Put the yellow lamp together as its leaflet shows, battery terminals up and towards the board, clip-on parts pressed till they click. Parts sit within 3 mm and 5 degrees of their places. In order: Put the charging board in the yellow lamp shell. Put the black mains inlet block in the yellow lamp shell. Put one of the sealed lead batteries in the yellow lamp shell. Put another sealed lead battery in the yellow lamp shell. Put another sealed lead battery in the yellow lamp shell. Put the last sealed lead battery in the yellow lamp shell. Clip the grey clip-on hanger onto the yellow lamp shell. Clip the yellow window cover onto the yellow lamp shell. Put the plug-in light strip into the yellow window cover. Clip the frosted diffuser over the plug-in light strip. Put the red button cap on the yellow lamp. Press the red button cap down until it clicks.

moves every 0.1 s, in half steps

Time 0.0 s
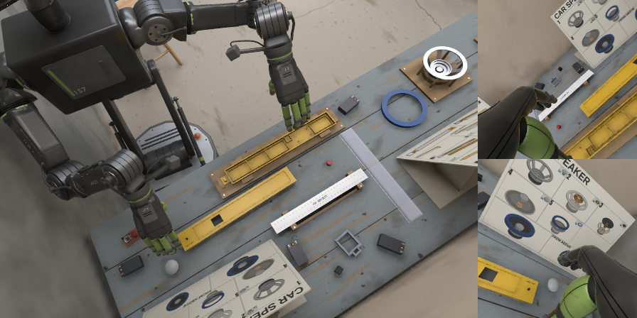C568 R437696284500600500538500408096t515488623i521606624m504606625r487607622l472604602e363691314 L510675355500600500462500592096t515512623i521394624m504394625r487393622l472396602e498673438

R496498501 L496498501
R498492500 L496492501
R498478500e502480502 L498478500e500482500
R497462503e502462502 L498460502e500466500
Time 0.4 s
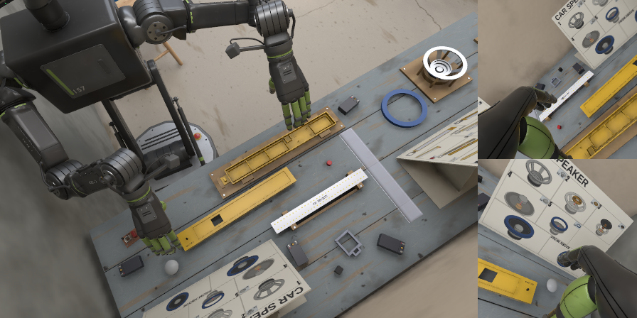C568 R437694284500600500538500408096t515488623i521606624m504606625r487607622l472604602e363689314 L509674355500600500462500592096t515512623i521394624m504394625r487393622l472396602e498671438

R496450501e502452500 L498448500e500454500
R496450501e504454499 L496450501e500454500
R498452500e504456499 L496452501e500456500
R498464502e500462502 L496464501e498468500
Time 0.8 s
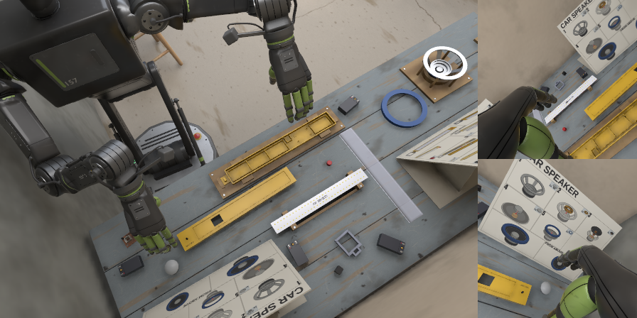C568 R437683284500600500538500408096t515488623i521606624m504606625r487607622l472604602e364680314 L509662355500600500462500592096t515512623i521394624m504394625r487393622l472396602e498661438

R497480503e498476502 L496480501e496484501
R496494501
hold
hold
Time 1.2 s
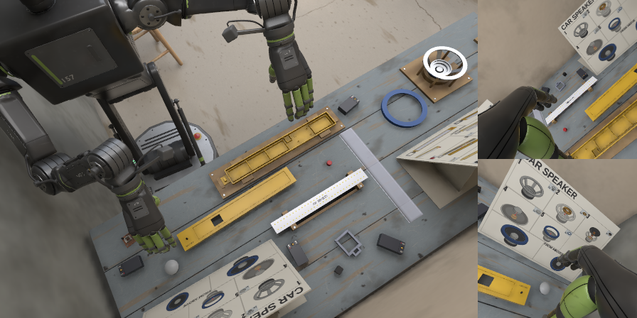C568 R437682284500600500538500408096t515488623i521606624m504606625r487607622l472604602e363677314 L509661355500600500462500592096t515512623i521394624m504394625r487393622l472396602e498659438

L498496502
hold
Li499500500m500504500
Li498500500m500524497r500516501l500505502
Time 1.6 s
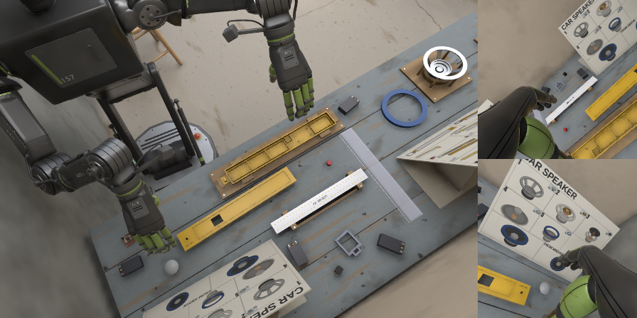C568 R437682284500600500538500408096t515488623i521606624m504606625r487607622l472604602e363677314 L510661355500600500462500592096t515512623i521394624m504397625r487394622l472396602e498659438

Li496500500m501550480r500543492l502529507
Li495500500m502554456r502561465l506557491
Lm502532457r503546448l507557463
Lm501511475l504531455
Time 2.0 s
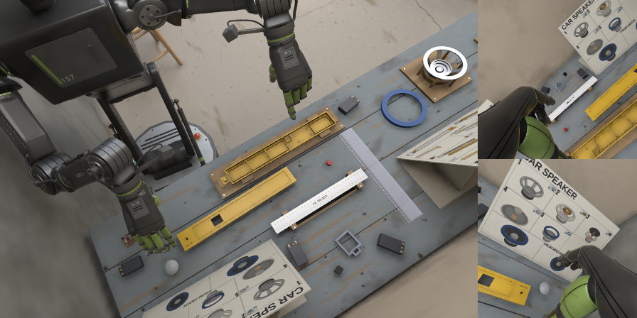C568 R437682284500600500538500408096t515488623i521606624m504606625r487607622l472604602e363677314 L510661355500600500462500592072t515512623i515396624m506455581r490460578l479461581e498659438

Ll500507469
Lm500501495l500500490
Lm500500496r500499496l501499495
B499503496
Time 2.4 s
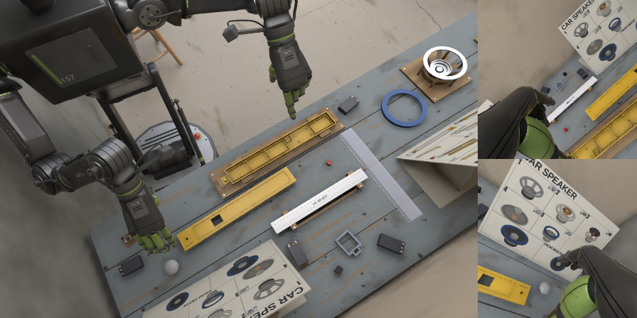C568 R437682284500600500538500408096t515488623i521606624m504606625r487607622l472604602e363677314 L510661355500600500462500592071t515512623i515396624m506456574r490460568l479461560e498659438

Lr500500498l500499499 B498510487
Lr500500499l500500499 B496519476
Ll500501500 B495528465
L503500505l501500500 B494536456
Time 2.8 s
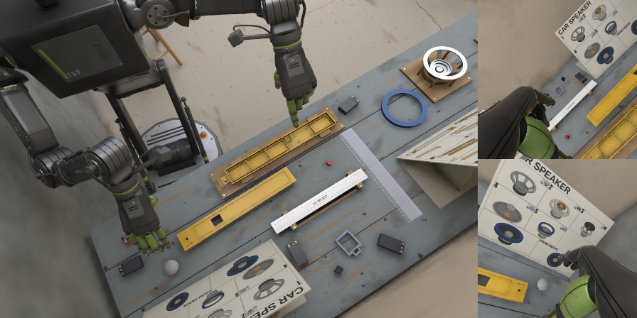C568 R434682284501600500531500405096t515488623i521606624m504606625r487607622l472604602e364677319 L513661349500600500469500595071t515512623i515396624m506456574r490460566l479461559e506659434

B493543447
B492548440
B491551435
B491554433
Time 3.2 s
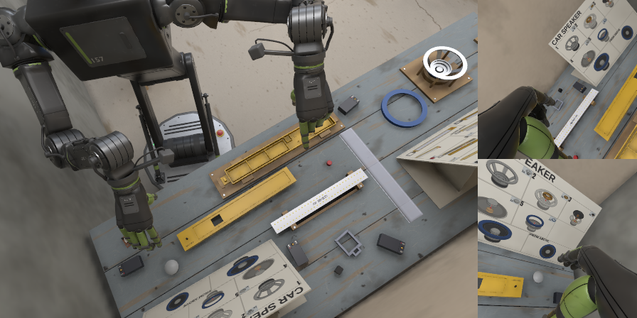C568 R431682285500600500513500401096t515488623i521606624m504606625r487607622l472604602e367677332 L520661335500600500487500599071t515512623i515396624m506456574r490460566l479461560e527659420

B491556431
B492556430
B492554433
B492551436
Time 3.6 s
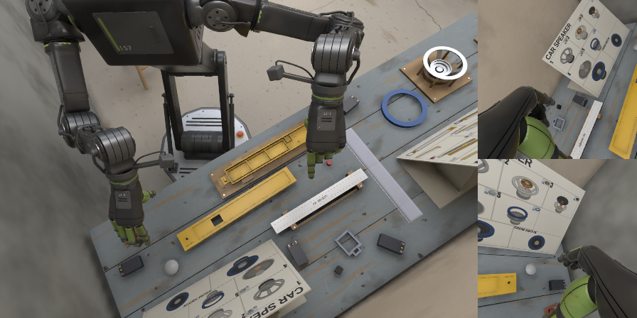C568 R427682287500600500492500400096t515488623i521606624m504606625r487607622l472604602e374677346 L524661317500600500508500600071t515512623i515396624m506456574r490460566l479461560e549658399

B492546442
B493541449
B494533458
B495526467
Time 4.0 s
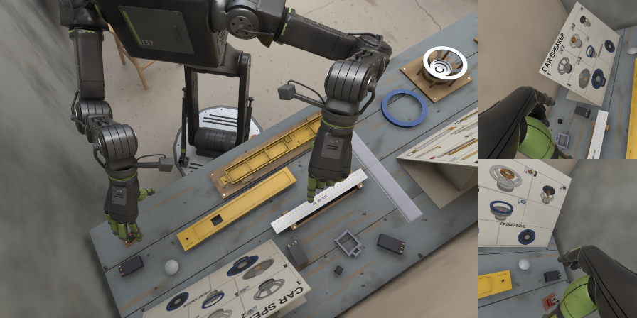C568 R424682289500600500478500403096t515488623i521606624m504606625r487607622l472604602e380677355 L524661305500600500522500597071t515512623i515396624m506456574r490460566l479461560e562658380

B496518477
B498509489
hold
hold
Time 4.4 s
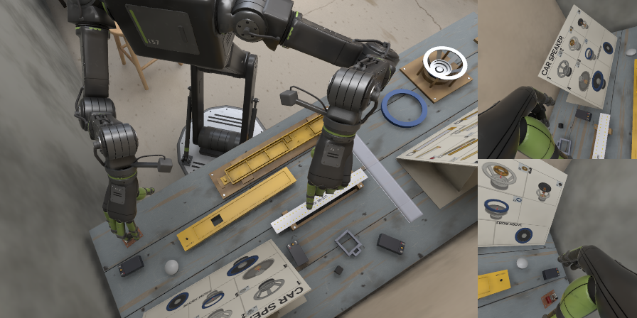C568 R423682289500600500475500403096t515488623i521606624m504606625r487607622l472604602e382677358 L524661302500600500525500597071t515512623i515396624m506456574r490460566l479461560e565658375

hold
hold
hold
hold
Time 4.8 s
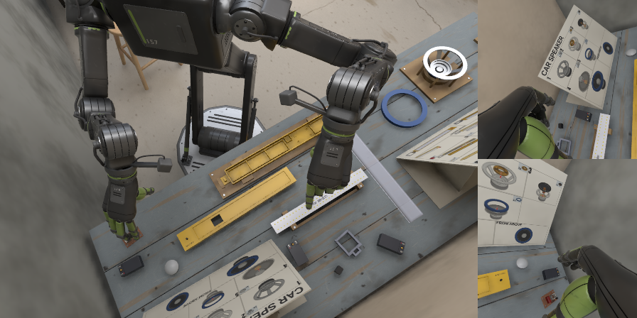C568 R423682289500600500475500403096t515488623i521606624m504606625r487607622l472604602e383677358 L524661302500600500525500597071t515512623i515396624m506456574r490460566l479461560e564659375

hold
hold
hold
R498496502 L497498503t500499500i500501500
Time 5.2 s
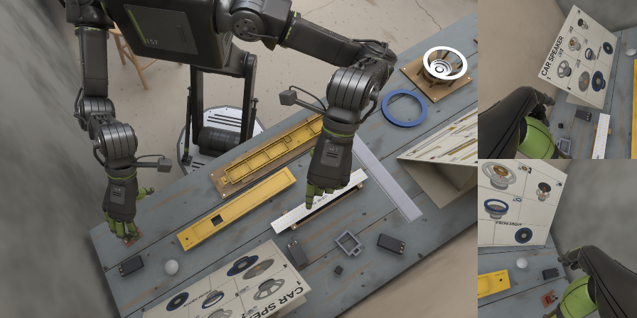C568 R423682289500600500475500403096t515488623i521606624m504606625r487607622l472604602e383677358 L524661302500600500525500597071t515512623i515397624m506456574r490460566l479461560e565659375

R498484500e494482491 L487506505500506500500t500488501i500512501
R498470498e486468485 L471518507500514500500t500486501i500512500
R497458495e485454479 L446530504500518500500t500486501i500510500
R497450495e487448478 L427540502500520500500t500487500i500510499
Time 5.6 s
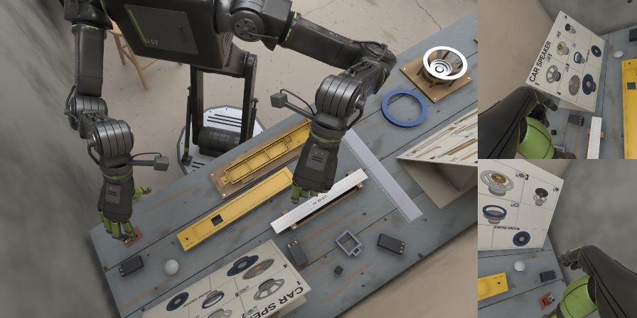C568 R423675288500600500475500403096t515488623i521606624m504606625r487607622l472604602e380671355 L516666303500600500535500594048t515497624i515411626m506456574r490460566l479461560e564659375

R494440491e484436477 L414546501498520500500t500487500i500512500
R493432489e484426477 L406550501498518500500t500494500i500505500
R495428487e485418479 L405552499498518500500t501480498i501518498m500500498r500500498l500500498e481510463
R495424487e488416484 L403552498498518500500t500497500i500502500m500501500r499500500l499500500
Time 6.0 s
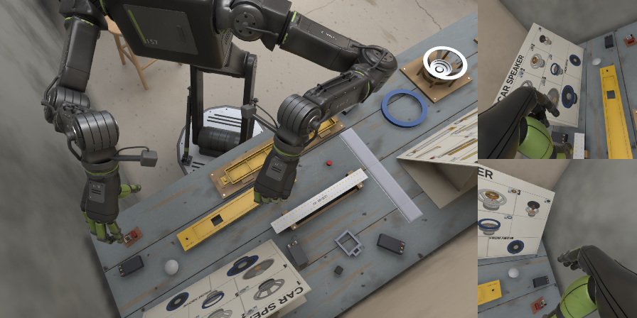C568 R422661285500600500475500403096t515488623i521606624m504606625r487607622l472604602e376656350 L497678302500600500548500588023t516479624i516427625m506456573r490460565l479461559e563657370

R493426485e493414487 L398552495500516502500t500487498i501515498m500500499r500500499l500500499
R492426483e494414493 L401550496500516500500t499506501i499494501m500500501r500500501l500500501
R494426483 L403548496498516500500
R494424485e503414503 L402548494498514500500t500508501
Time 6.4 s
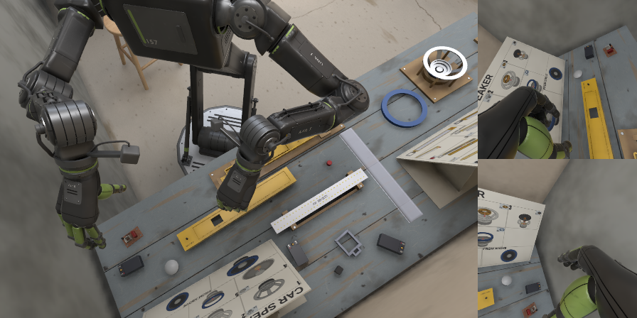C568 R421646281500600500475500403096t515488623i521606624m504606625r487607622l472604602e376638349 L475689300500600500558500582028t515483625i515423626m506456574r490460566l479461559e550672357

R494426485e504404507 L402548494500514500500
R490426482e513410511 L404546491500514500500
R494432483e525422513 L403546489498514500500
R494438483e528430516 L403546489498512500500
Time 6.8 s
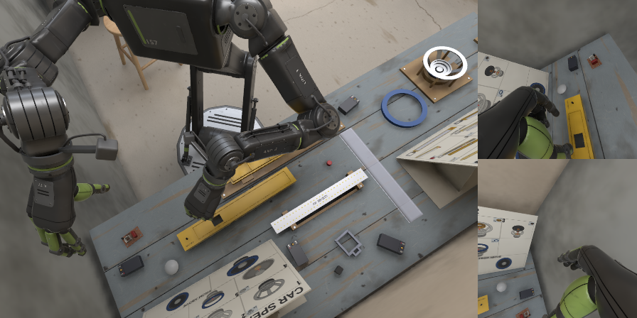C568 R420631276500600500475500403096t515488623i521606624m504606625r487607622l472604602e378619351 L455700298500600501566500575030t515485625i515422626m506456574r490460566l479461559e534682348

R492446483e534442515 L403544487498512500500
R493454485e540452511 L404542485498512500500
R495466487e540466511 L401542482498512500500
R496474491e535476508 L403542479498512500500
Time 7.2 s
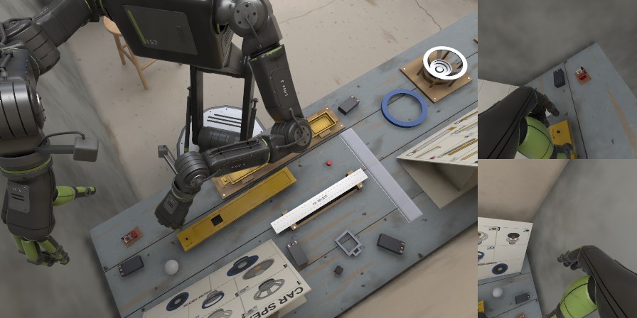C568 R419623273500600500475500403096t515488623i521606624m504606625r487607622l472604602e385608354 L436709294500600500571500570030t515485625i515422626m506456574r490460566l479461559e516688343

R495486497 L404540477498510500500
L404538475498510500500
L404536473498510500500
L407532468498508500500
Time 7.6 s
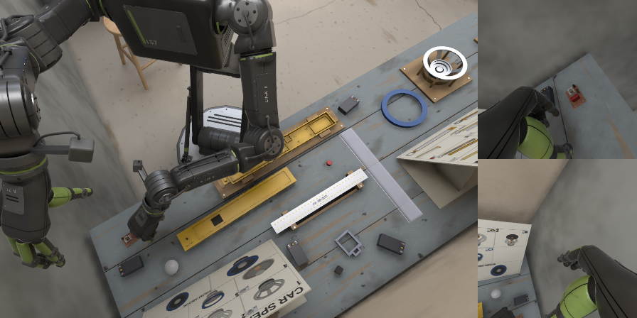C568 R418622272499600500475500403096t515488623i521606624m504606625r487607622l472604602e387606355 L413719287501600500577499563031t515485625i515422626m506456574r490460566l479461559e498689339

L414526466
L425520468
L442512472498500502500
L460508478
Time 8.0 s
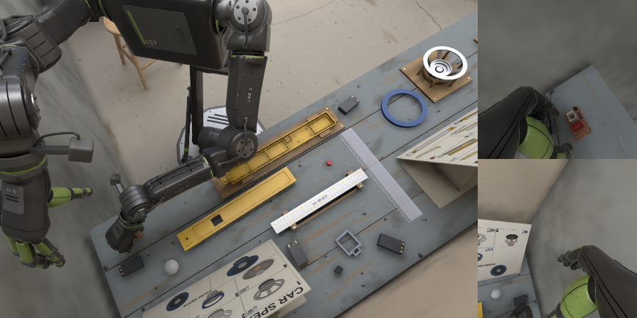C568 R418622272499600500475500403096t515488623i521606624m504606625r487607622l472604602e387606355 L398723281500600500578499562031t515485625i515422626m506456574r490460566l479461559e481685336

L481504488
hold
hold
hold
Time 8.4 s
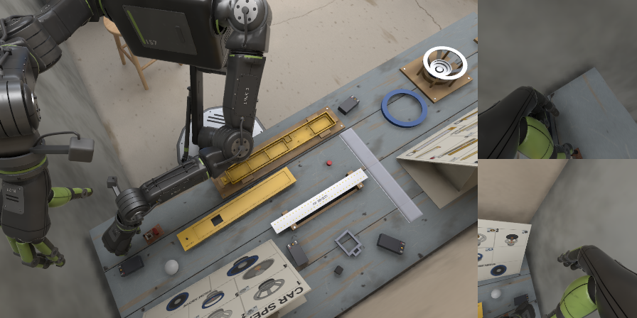C568 R418622272499600500475500403096t515488623i521606624m504606625r487607622l472604602e387606355 L396723280500600500578500562031t515485625i515422626m506456574r490460566l479461559e478684336

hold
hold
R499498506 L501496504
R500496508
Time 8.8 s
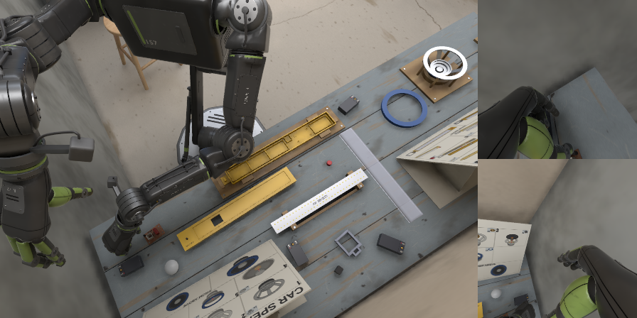C568 R418622272499600500475500403096t515488623i521606624m504606625r487607622l472604602e387606355 L396723280500600500578500562031t515485625i515422626m506456574r490460566l479461559e478684336

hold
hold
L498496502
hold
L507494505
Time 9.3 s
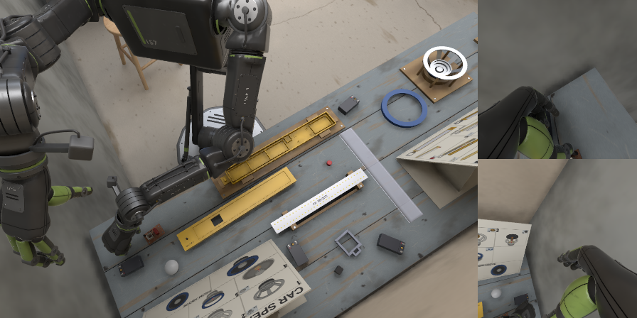C568 R418621272500600500475500403096t515488623i521606624m504606625r487607622l472604602e387606355 L396723280500600500578500562031t515485625i515422626m506456574r490460566l479461559e478684336

L526488506
L545486506500500498500
L558492509
L558502509
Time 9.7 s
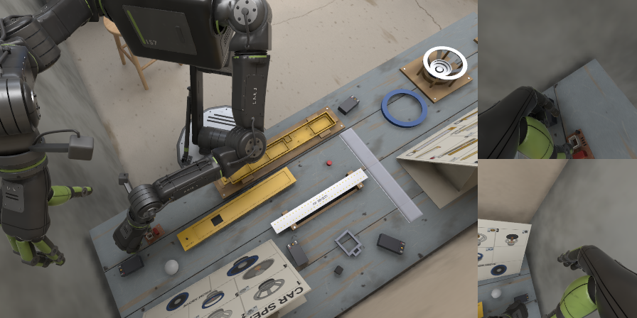C568 R418621272500600500475500403096t515488623i521606624m504606625r487607622l472604602e387606355 L406721281500600499578500562031t515485625i515422626m506456574r490460566l479461559e486686336

L545510508
L528510506
L513504505
hold
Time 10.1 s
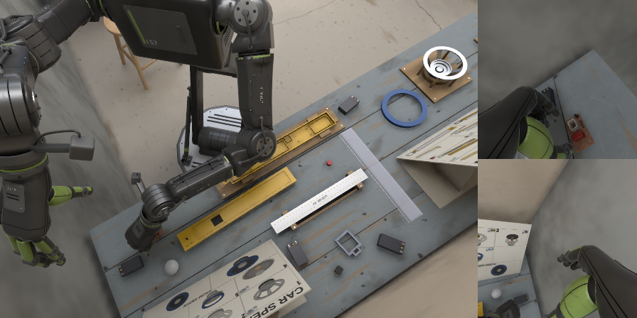C568 R419621272499600500475500403096t515488623i521606624m504606625r487607622l472604602e387606355 L412723282500600500578500562031t515485625i515422626m506456574r490460566l479461559e493688338

hold
L498498502
hold
L498498502
L492502510500498500500
R497498505 L488508517
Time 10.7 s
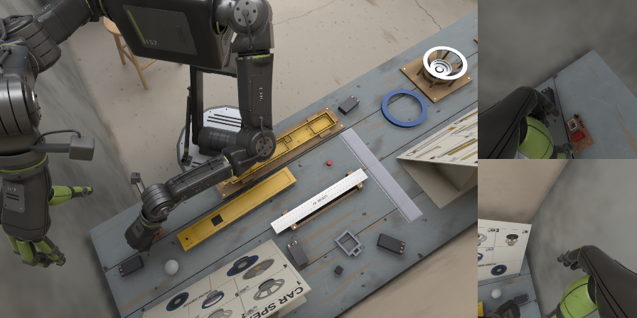C568 R419621272499600500475500403096t515488623i521606624m504606625r487607622l472604602e387606355 L411724282500600500578500563031t515485625i515422626m506456574r490460566l479461559e492688338

L489518517
L494524510
L498528502
L500528502e498502502
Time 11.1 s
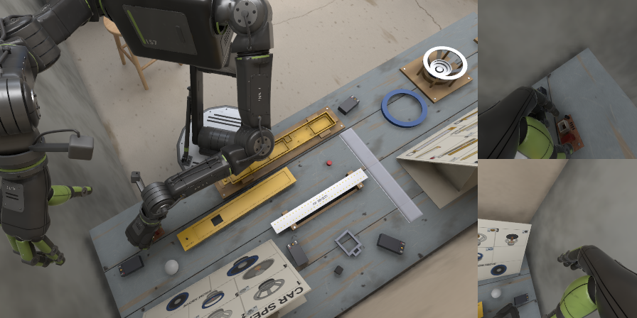C568 R418621272499600500475500403096t515488623i521606624m504606625r487607622l472604602e387606355 L410729284501600500578500563031t515485625i515422626m506456574r490460566l479461559e491691340

L500526502
L500520502
L499512504
hold
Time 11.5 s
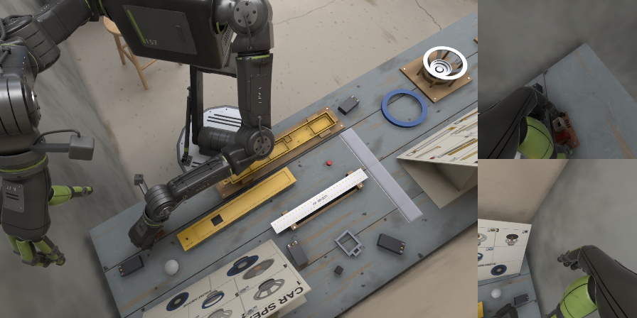C568 R419621272499600500475500403096t515488623i521606624m504606625r487607622l472604602e386606355 L410733284500600499578500563030t515485625i515423625m506456574r490460566l479461559e492691341

L501506504
Li501499500
hold
L501500504i501498500
L499494504t500494500i500504500
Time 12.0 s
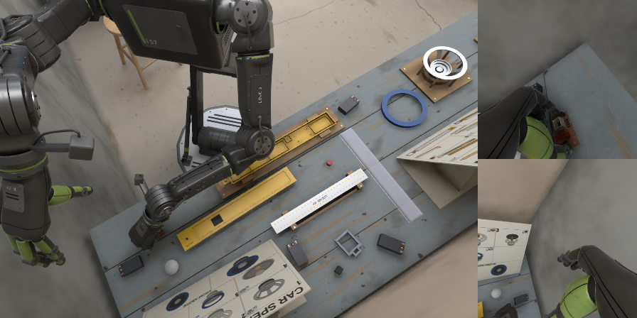C568 R418621272499600500475500403096t515488623i521606624m504606625r487607622l472604602e386606355 L410733284500600500578500563030t515484625i515422625m506456574r490460566l479461559e492691341

L498492502
Li500505500
Lt500501500i500505500
Li500505500
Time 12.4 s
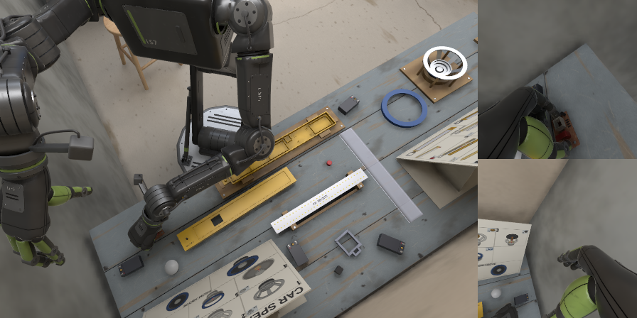C568 R418621272499600500475500403096t515488623i521606624m504606625r487607622l472604602e386606355 L410732284500600500578500563023t515480625i515428625m506457574r490460566l479461559e492691340

Li500505500
Li500505500
Li500505500
Li500503500
Lt500492499i500504499r500500499
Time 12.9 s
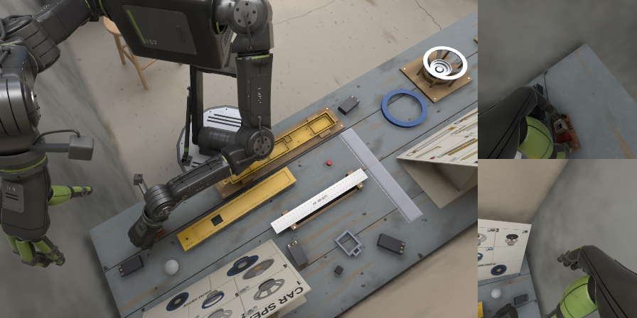C568 R418621272499600500475500403096t515488623i521606624m504606625r487607622l472604602e386606355 L410732284500600500578500563023t515483625i515433626m506457574r490460566l479461559e492691340

Lt501486498i501509497m500500497r500500497l500500498
Lt501483497i502513496l501500497
Li502514496m500500497r500500497
L498494502i502515496m500500497r500500497l501499497
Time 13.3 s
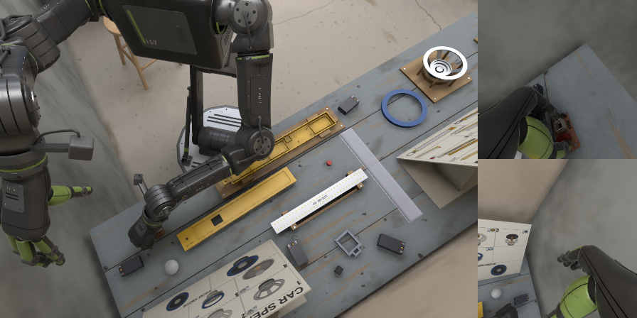C568 R418621272499600500475500403096t515488623i521606624m504606625r487607622l472604602e386606355 L410732284500600500578500563020t515480624i516433625m506456571r490460563l479461557e492691340

L498488502t501485497m500500497r500500497
L498478502m500500497r500500497l500500498
L500472502m500500497r500500497l500500498
L500466502
